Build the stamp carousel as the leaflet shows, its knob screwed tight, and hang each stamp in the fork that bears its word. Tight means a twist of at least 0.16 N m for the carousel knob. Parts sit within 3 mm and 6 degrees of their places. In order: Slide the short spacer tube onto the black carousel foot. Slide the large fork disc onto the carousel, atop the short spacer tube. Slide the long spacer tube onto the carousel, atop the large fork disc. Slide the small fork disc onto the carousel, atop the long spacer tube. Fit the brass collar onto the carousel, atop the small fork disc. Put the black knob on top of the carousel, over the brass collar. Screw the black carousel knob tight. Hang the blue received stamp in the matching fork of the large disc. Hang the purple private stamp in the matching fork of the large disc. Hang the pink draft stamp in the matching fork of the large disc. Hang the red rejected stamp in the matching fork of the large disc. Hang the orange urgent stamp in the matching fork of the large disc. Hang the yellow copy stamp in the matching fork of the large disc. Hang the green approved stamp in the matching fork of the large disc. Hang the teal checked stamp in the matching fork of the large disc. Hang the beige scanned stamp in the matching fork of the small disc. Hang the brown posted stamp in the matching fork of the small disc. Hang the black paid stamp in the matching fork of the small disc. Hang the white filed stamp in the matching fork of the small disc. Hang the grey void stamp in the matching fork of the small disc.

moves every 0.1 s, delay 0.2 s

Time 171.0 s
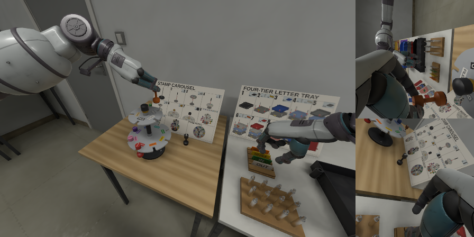C534 R581580319509599507439500579016t521533653i523583654m509555593e662537206 L480538363559564548437500578007t522461653i524424655m509444579e347540302 E522535

L511520451500504500500
L507528455499505499500
L504535460499506499500
L500543468499506500500
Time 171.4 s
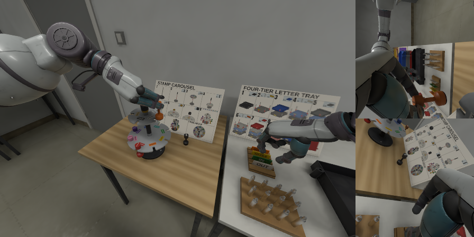C534 R581580319509599507439500579016t521533653i523583654m509555593e662537206 L485545341561564546441499581007t522461653i524424655m509444579e342537294 E522535

L496548477499506500500
L493551486499506500500
L491552493500505500500
L490549499500505500500
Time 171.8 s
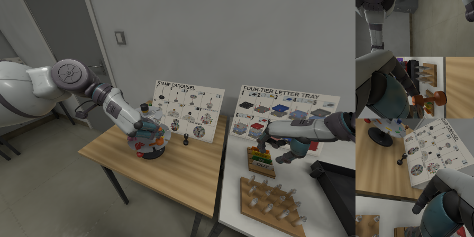C534 R581580319509599507439500579016t521533653i523583654m509555593e662537205 L484564329565564540448500585007t522461653i524424655m509444579e337534285 E522535

L488543505499504501500
L489534508499503501500
L491524510500502501500
L494514508
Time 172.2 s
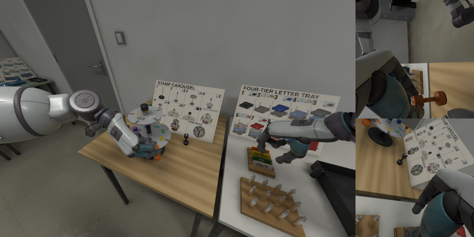C534 R581580319509599507439500579016t521533653i523583654m509555593e662537205 L480584329568564536453500588007t522461653i524424655m509444579e335534281 E522535

L497506506
L499502503
hold
L499500500
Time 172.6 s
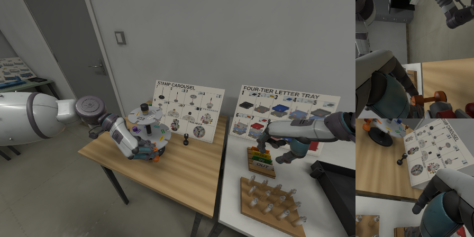C534 R581580319509599507439500579016t521533653i523583654m509555593e662537205 L478590332568564535455500589007t522461653i524424655m509444579e336535282 E522535

hold
hold
L499500503499500500500
L498501507499500499500
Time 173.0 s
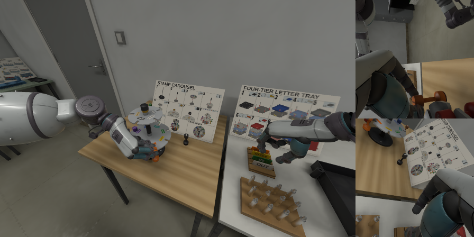C534 R581580319509599507439500579016t521533653i523583654m509555593e662537206 L477590332568564535455500589007t522461653i524424655m509444579e336535282 E522535

L498501510499500499500
L497501510
L497501510
L497501510
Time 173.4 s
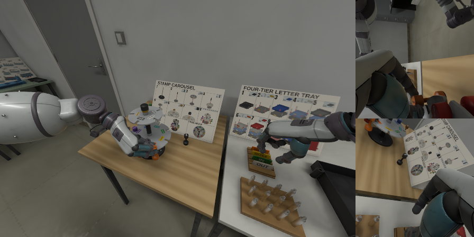C534 R581580319509599507439500579016t521533653i523583654m509555593e662537205 L477590335569564534455502589007t522461653i524424655m509444579e336535283 E522535

L497500509
L497501507
L498502503
L499502501t503481494i503518494
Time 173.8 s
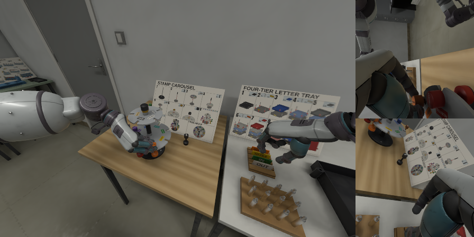C534 R581580319509599507439500579016t521533653i523583654m509555593e662537205 L475590339569564534455502589007t522461653i524424655m509444579e337536284 E522535

Lt501494498i501506498
Lt500501500i499500500
Li500499500
hold
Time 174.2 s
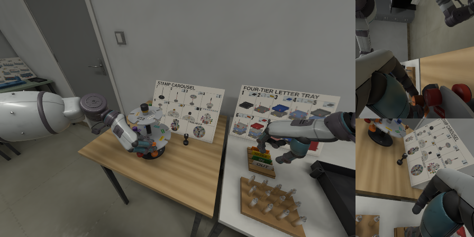C534 R581580319509599507439500579016t521533653i523583654m509555593e662537206 L475591340569564534455502589008t522462653i524423655m509444579e337537285 E522535

Lt500501500
Lt500503500i499498500
Lt500504500i499496500
hold
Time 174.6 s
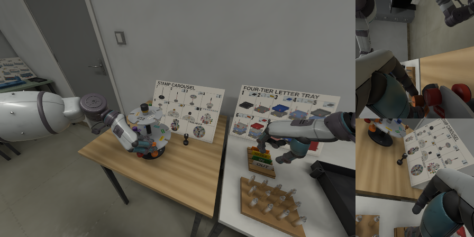C534 R581580319509599507439500579016t521533653i523583654m509555593e662537205 L475591340569564534455502589011t522464653i524421655m509444579e337537285 E522535

L500501500t500501500m500501504
Lm500502508
Lm500502509
Lm500500507
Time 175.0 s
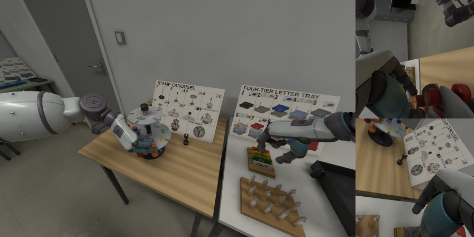C534 R581580319509599507439500579016t521533653i523583654m509555593e662537205 L475591340569564534455502589016t522467653i523417655m509445581e337537285 E522535

Li500499500m500500506
Lm500500503
L500499500t499502501i499498500m499500503
L497497499t499503501i499498500
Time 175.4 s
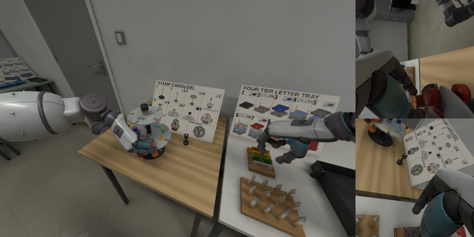C534 R581580319509599507439500579016t521533653i523583654m509555593e662537205 L475591340569564534455502589015t522467653i523417655m509446591e337537285 E522535

L493494497
L484488496500498499500t500501500
L474484498501496499500e488479470
L463481502502492500500e486475459
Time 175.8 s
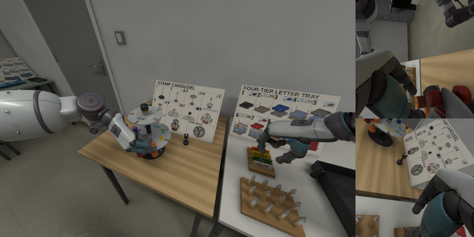C534 R581580319509599507439500579016t521533653i523583654m509555593e662537205 L473589339569564534454502589019t521470654i522415655m508446593e336535283 E522535

L456481506502489500500
L454482512502487500500
L455485518502486501500
L459488525501485502500
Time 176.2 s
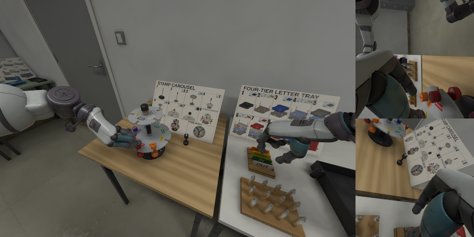C534 R581580319509599507439499579016t521533653i523583654m509555593e662537206 L456582342563563545443500582019t521470654i522415655m508446593e331525266 E522535

L463492530499484502500
L468497538498484503500
L474501544497484503500
L482505548495485503500
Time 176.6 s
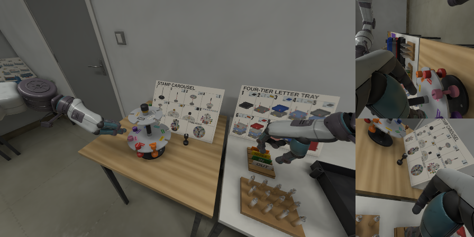C534 R581580319509599507439499579016t521533653i523583654m509555593e662537206 L437577354550564558425498567019t521470654i522415655m508446593e329517253 E522535

L488508550494485503500
L494510551494486502500
L497510552494486502500
L500510553494486502500
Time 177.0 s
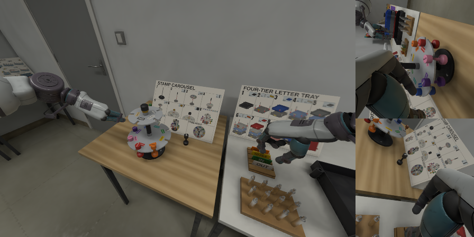C534 R581580319509599507439500579016t521533653i523583654m509555593e662537205 L429580375534571562413499549019t521470654i522415655m508446593e330519262 E522535

L503510553493487501500
L507509553493487501500
L509508554494487501500
L511508553494487501500
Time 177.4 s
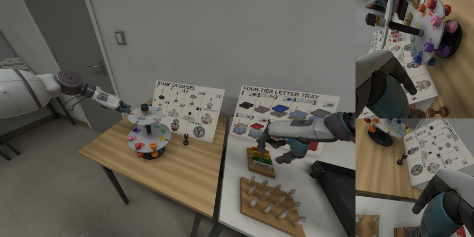C534 R581580319509599507439500579016t521533653i523583654m509555593e662537206 L429584398521578558405502531019t521470654i522415655m508446593e335530279 E522535

L513506553494487501500
L515504553495487501500e533529545
L517503553495487500500e536522544
L519502552495487500500e539518543
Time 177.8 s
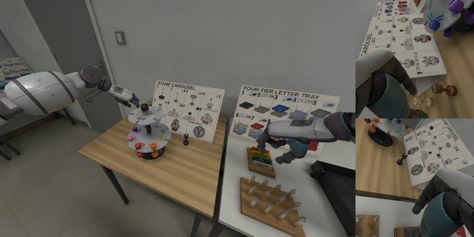C534 R581580319509599507439500579016t521533653i523583654m509555593e662537206 L433588421510584553401504513019t521470654i522415655m508446593e345548299 E522535

L520502552495487501500e542515541
L522500552496486501500e545509541
L523500551496486500500e547505539
L524500551496486500500e551501538
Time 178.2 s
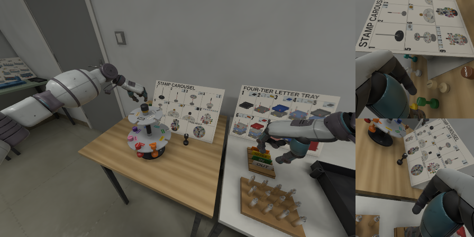C534 R581580319509599507439500579016t521533653i523583654m509555593e662537206 L440589443501589546400505493019t521470654i522415655m508446593e363556318 E522535

L525501551496486501500e555496537
L527501550497487501500e558492535
L526501547497487502500e561489531
L523501540498488502500e557487526
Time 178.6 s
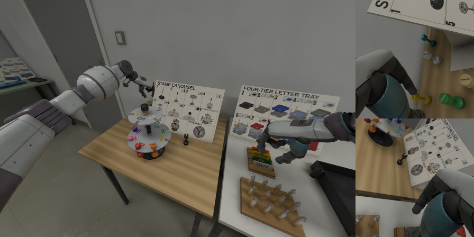C534 R581580319509599507439500579016t521533653i523583654m509555593e662536206 L449590465493593537404504473019t521470654i522415655m508446593e385557335 E522535

L520501532499490502500e550486520
L514501523500492501500
L510500515500495501500
L505499508
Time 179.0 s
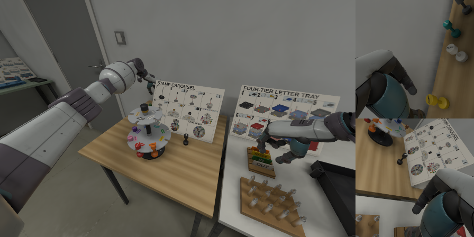C534 R581580319509599507439500579016t521533653i523583654m509555593e662536206 L458591480487594531409501458019t521470654i522415655m508446593e410551347 E522535

hold
hold
hold
L501506498
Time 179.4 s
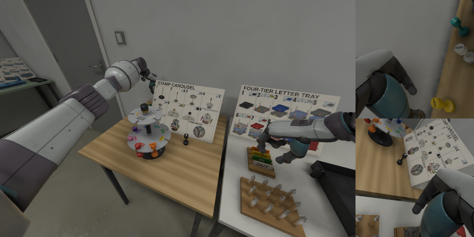C534 R581580319509599507439500579016t521533653i523583654m509555593e662537206 L459590483485594530411500455019t521470654i522415655m508446593e418548350 E522535

L502513496
L502519496
L503521496
L502522497
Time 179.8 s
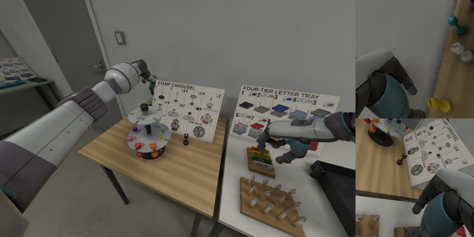C534 R581580319509599507439500579016t521533653i523583654m509555593e662537205 L460594482485594530411500455019t521470654i522415655m508446593e417551349 E522535

L501520499t500497500i500503500
L500514500t500493500i501506500
L501508500i501506500
Lt500494500i501506500
